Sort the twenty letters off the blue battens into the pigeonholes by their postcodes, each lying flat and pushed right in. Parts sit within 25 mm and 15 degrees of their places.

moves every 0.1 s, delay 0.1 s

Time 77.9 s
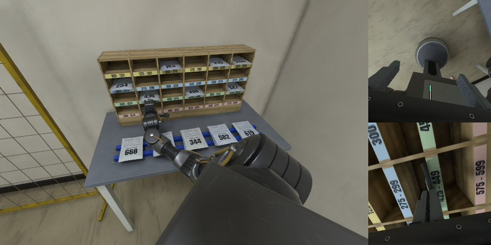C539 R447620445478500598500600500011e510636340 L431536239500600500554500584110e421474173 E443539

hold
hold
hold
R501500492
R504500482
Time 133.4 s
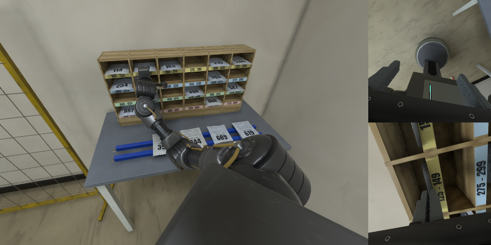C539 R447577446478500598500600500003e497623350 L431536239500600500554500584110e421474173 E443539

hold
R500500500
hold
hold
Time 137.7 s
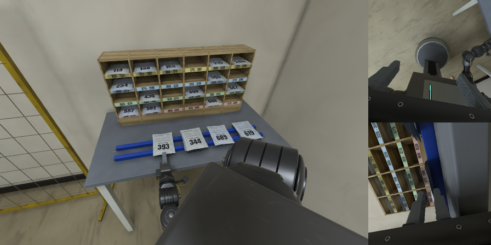C539 R473657376481499598500600501017e543654286 L431536239500600500554500584110e421474173 E443539

hold
hold
R500500500
R500500500500500500483
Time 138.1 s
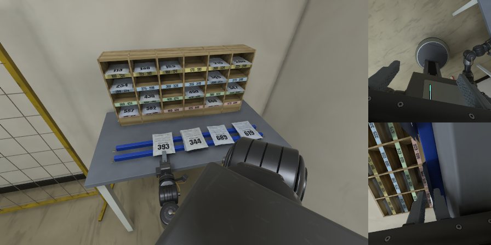C539 R473658378481500598500600500017e542654287 L431536239500600500554500584110e421474173 E443539

hold
hold
hold
hold
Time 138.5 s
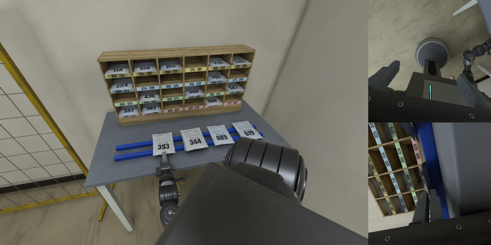C539 R473658378481500598500600500004e542654287 L431536239500600500554500584110e421474173 E443539

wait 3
R500491500
R500480499
R500465498
R502454499e498501504
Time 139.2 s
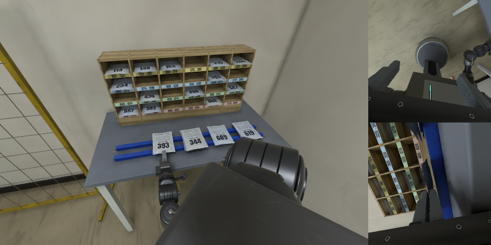C539 R473654378481500598500600500004e542654287 L431536239500600500554500584110e421474173 E443539

R511450503e503500509
R522454509501500500500
R535466516502500500500
R545477521
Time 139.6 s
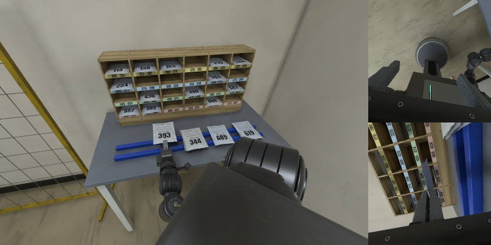C539 R477635379481500598500600500004e544654290 L431536239500600500554500584110e421474174 E443539

R549483523502500501500
R549484524502500501500
R548484524502500500500
R549484524502500500500e560467529
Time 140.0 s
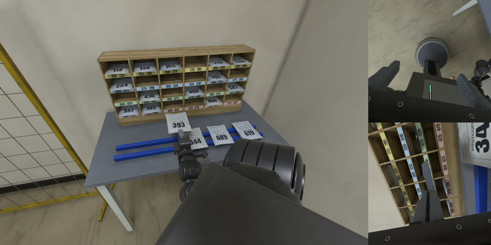C539 R496627388481498598499600502004e563649299 L431536239500600500554500584110e421474173 E443539

R550484523
R549484523501500500500
R548484523502500500500
R549484524
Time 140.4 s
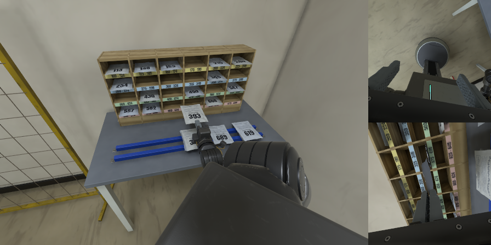C539 R516620398480496598499600504004e587633310 L431536239500600500554500584110e421474173 E443539

R550484524502500500500
R549484523e542435515
R548484523501500501500e533444505
R548484523502500501500e526461488
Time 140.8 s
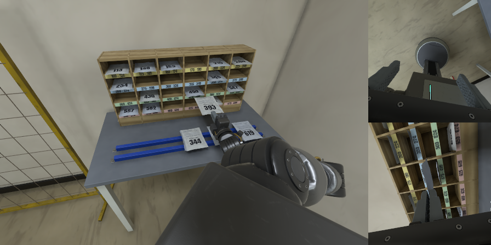C539 R536614408479494598499600506004e607608318 L431536239500600500554500584110e421474173 E443539

R549484523e519478475
R549484523501500500500e514488471
R550484523501500500500e509495473
R550485523502500500500e504503477
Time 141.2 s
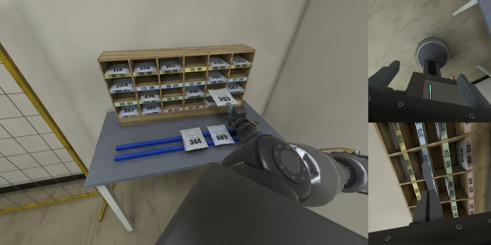C539 R556607418479492597498600508004e616596311 L431536239500600500554500584110e421474173 E443539

R551485523e500508482
R550485523501500501500e498511487
R549485522501500501500e495514495 L500500500
R546486520e493515501
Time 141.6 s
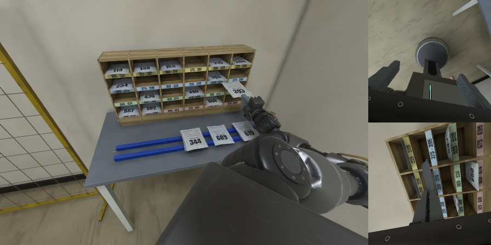C539 R577601428479490597498599510004e616598304 L431536239500600500554500584110e421474173 E443539

R535489516501500500500e493513504
R523492511e494510506
R511495506501500500500e496507504
Re498502502
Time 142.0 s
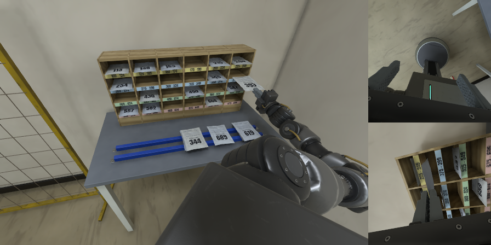C539 R592596435478488597497599511004e614603305 L431536239500600500554500584110e421474173 E443539

hold
hold
R500500500
R500499504499500500500e498503504
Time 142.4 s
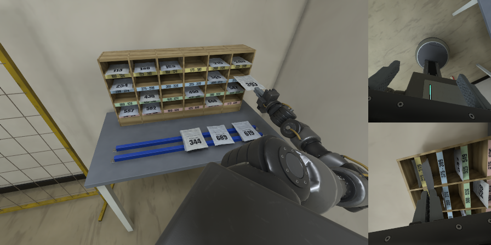C539 R592596436478488597497599512004e613604305 L431536239500600500554500584110e421474173 E443539

R498498510e495506510
R495497521497500499500e491508521
R492496534495500499500e485509535
R491495543494500499500e480508545
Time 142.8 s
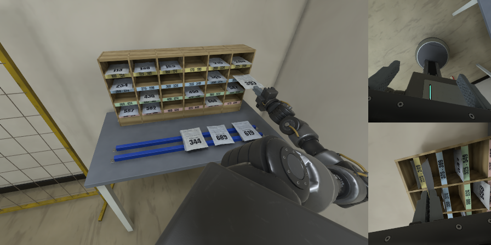C539 R592595440478490597498599510004e611605310 L431536239500600500554500584110e421474174 E443539

R490496547494500499500e479500549
R490500547495500499500e482491548
R490504545496500499500
R491508541
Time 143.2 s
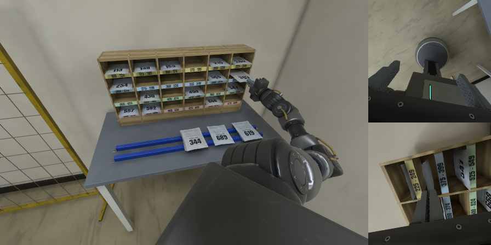C539 R588594459478498597499600502004e603606328 L431536239500600500554500584110e421474173 E443539

R492510537
R494510530
R496506520
R498502510499501500514
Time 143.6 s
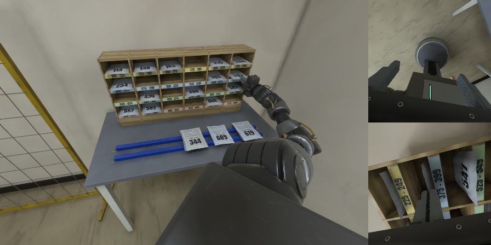C539 R584597474477499597500600500004e595601343 L431536239500600500554500584110e421474173 E443539

R499500504
R500500500500500500500
hold
R500501500
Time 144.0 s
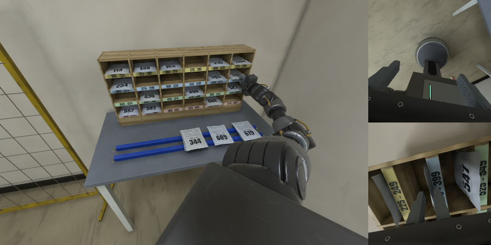C539 R583598477478500598499600500018e594600346 L431536239500600500554500584110e421474173 E443539

hold
hold
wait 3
R500499499
hold
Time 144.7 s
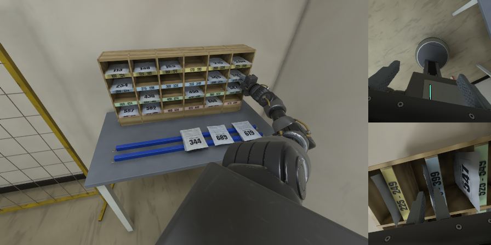C539 R583598477478500598500600500018e594600346 L431536239500600500554500584110e421474173 E443539

hold
hold
R502500491
R504501481
R507503467
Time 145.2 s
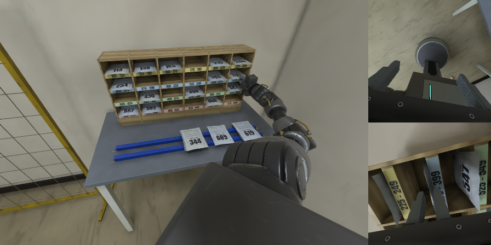C539 R584598476478500598500600500018e594601345 L431536239500600500554500584110e421474173 E443539

R509507456e520516458
R510514450
R509519450
R508523450
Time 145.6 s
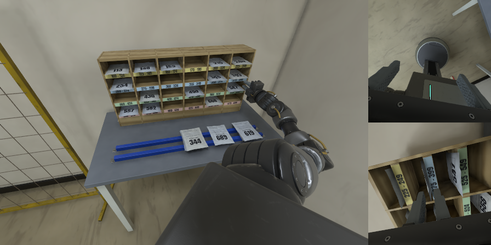C539 R587601460478500598500600500018e602608329 L431536239500600500554500584110e421474173 E443539

R508524451
R508525450
R508524451
R509524451e502510450
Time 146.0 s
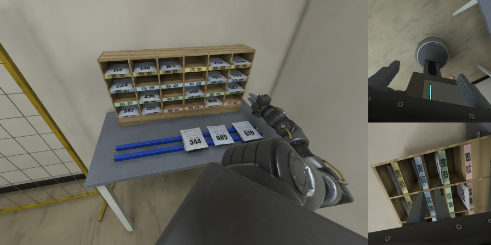C539 R591611439478500598500600500018e604616308 L431536239500600500554500584110e421474173 E443539

R509524450
R508524451
R508524450
R508523452
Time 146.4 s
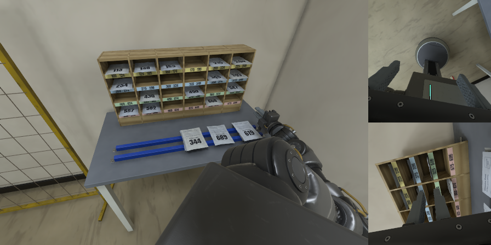C539 R595621419478500598500600500018e604620288 L431536239500600500554500584110e421474173 E443539

R508522454
R506517465
R504512477
R501507489
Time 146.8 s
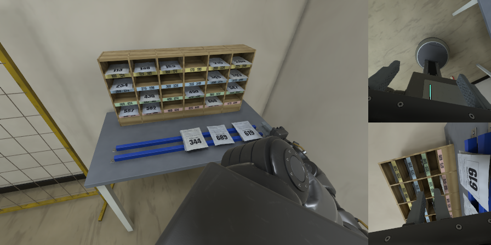C539 R598629401478500598500600500018e601622271 L431536239500600500554500584110e421474174 E443539

R500503496
hold
hold
R500506500
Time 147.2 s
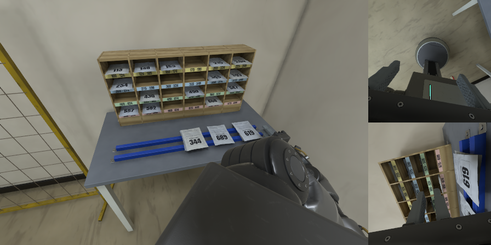C539 R598631397478500598500600500018e600622268 L431536239500600500554500584110e421474173 E443539

R499515500
R497528500
R496538500
R496544500
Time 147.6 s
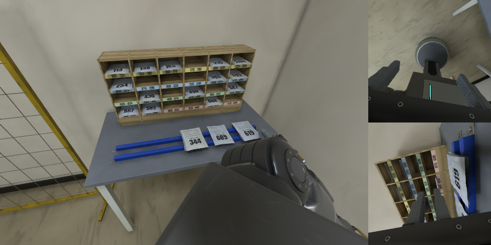C539 R598639397478500597500600500018e598624268 L431536239500600500554500584110e421474173 E443539

R496542501
R495532506
R495519512
R497509513
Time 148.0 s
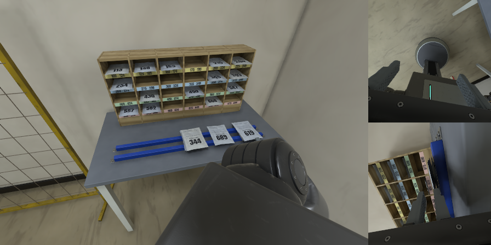C539 R596654399478499597499600500018e593630272 L431536239500600500554500584110e421474173 E443539

R498503510
R499500505
hold
R500500500
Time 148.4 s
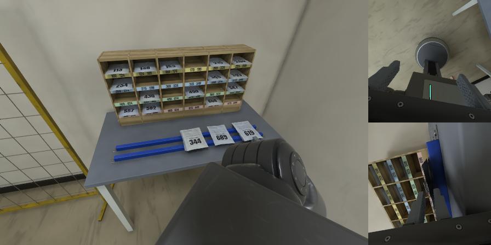C539 R595655403478500598500600500018e592632277 L431536239500600500554500584110e421474173 E443539

R500500500500500500483
hold
hold
hold
hold
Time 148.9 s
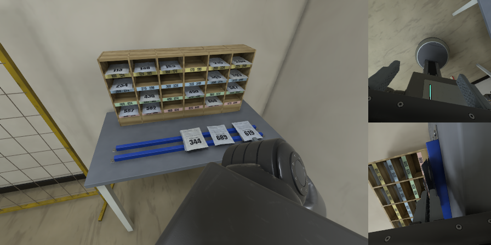C539 R595655403478500598500600500003e592632277 L431536239500600500554500584110e421474173 E443539

hold
R500491499
R500480499
R499465498
R497455498e514484489
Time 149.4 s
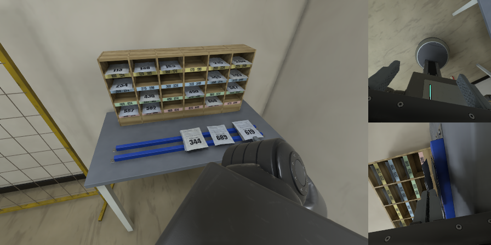C539 R595652402478500598500600500003e593631275 L431536239500600500554500584110e421474173 E443539

R483455500500500499500e511487490
R468464502499499499500e502497494
R455479504e491509499
R447490506499500500500e485515503
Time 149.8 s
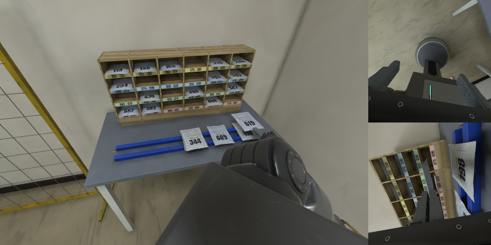C539 R589635402478501597500600499003e597627272 L431536239500600500554500584110e421474174 E443539

R444496506499500500500
R444498505498500500500
R444497505498500500500
R445497506498500499500
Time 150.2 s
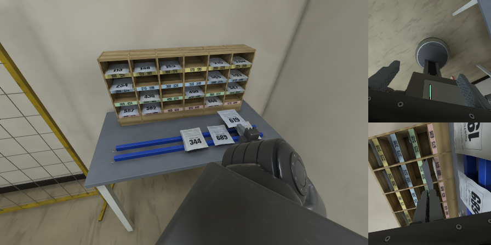C539 R566633404478503597501600497003e589634274 L431536239500600500554500584110e421474173 E443539

R444497506498499499500
R443497506
R444497506498500500500
R444497505498500500500
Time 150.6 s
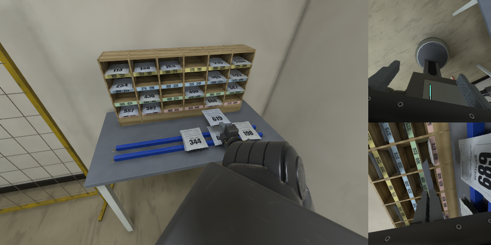C539 R543631407478506597502600494003e577643280 L431536239500600500554500584110e421474173 E443539

R445497505498500500500
R444497505498500500500
R444496506498500499500
R444497506498500499500
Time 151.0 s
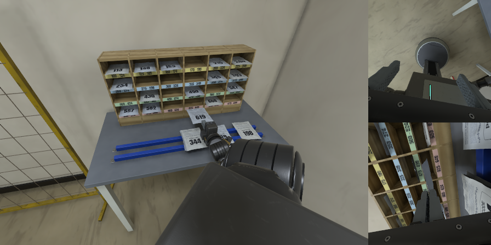C539 R521630409478509597502600491003e557652286 L431536239500600500554500584110e421474173 E443539

R445497506
R449497505498500500500
R459497504
R472499502
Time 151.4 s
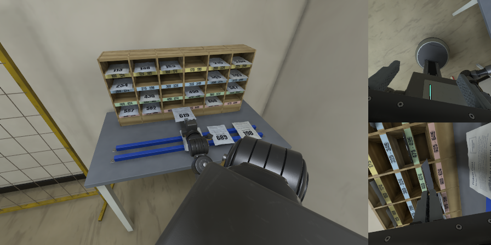C539 R498629411478512597503599488003e531655290 L431536239500600500554500584110e421474173 E443539

R486499501
hold
hold
hold
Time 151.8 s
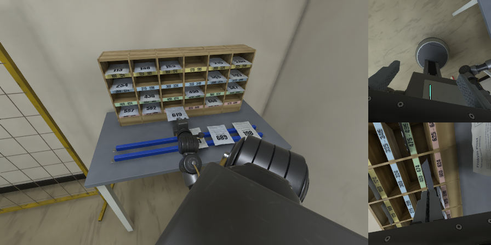C539 R490629412478513597503599488003e522655291 L431536239500600500554500584110e421474173 E443539

hold
hold
R499501507
R497501516
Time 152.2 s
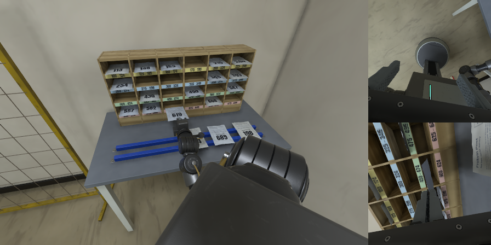C539 R491629412478513597503599488003e522655291 L431536239500600500554500584110e421474173 E443539

R494502529
R491503540
R490504546
R490505548
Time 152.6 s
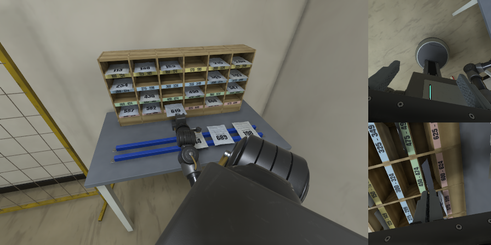C539 R488630425478513597503599488003e520654301 L431536239500600500554500584110e421474173 E443539

R490508547
R490511544
R491512539
R492512534
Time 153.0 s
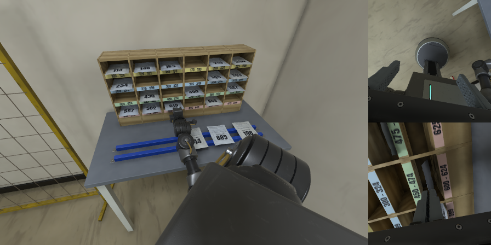C539 R483634444478513597503599488003e516649318 L431536239500600500554500584110e421474173 E443539

R494508525
R497504516499500500540
R498501507499500500540
R500499502500500500540
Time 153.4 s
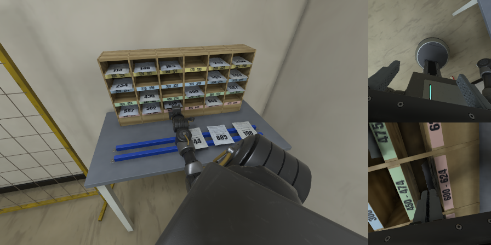C539 R481637454478513597503599487003e514645327 L431536239500600500554500584110e421474173 E443539

R500499500500500500540
R500500500500500500534
hold
hold
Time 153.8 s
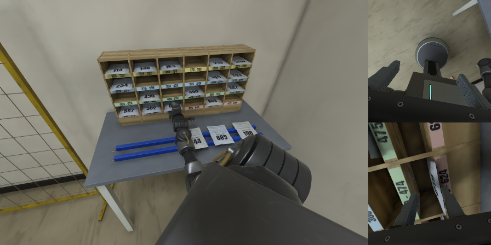C539 R481637454478513597503599487051e514645327 L431536239500600500554500584110e421474173 E443539

hold
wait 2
R502499491
R504497482500500500466
R508489470
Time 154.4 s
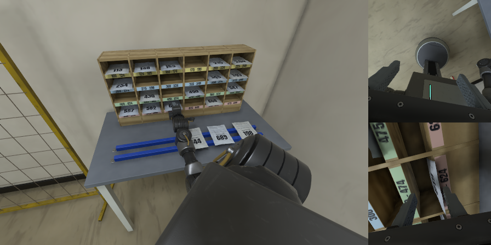C539 R482636451478513597503599487051e514645326 L431536239500600500554500584110e421474173 E443539

R511482462501500500500
R517486456502500500500
R522494453502500500500e523515459
R525499452503500500500
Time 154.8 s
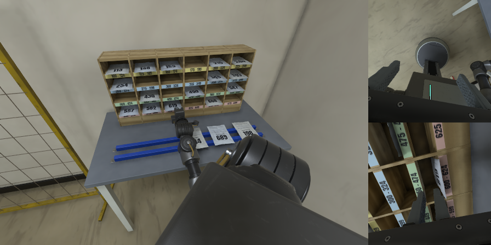C539 R487631436478512597503599488017e518650314 L431536239500600500554500584110e421474174 E443539

R526500452503500501500
R526500452503500501500
R525499452503500501500
R525500451504500501500
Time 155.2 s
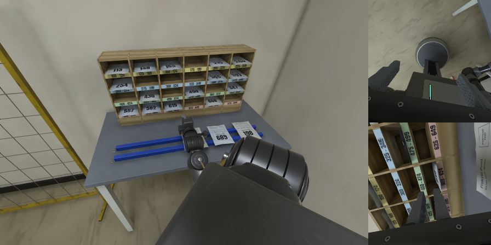C539 R498631416478508597502600492017e529655296 L431536239500600500554500584110e421474173 E443539

R525500451
R526500451503500500500
R526500452503500500500
R525501453504500501500e534484448
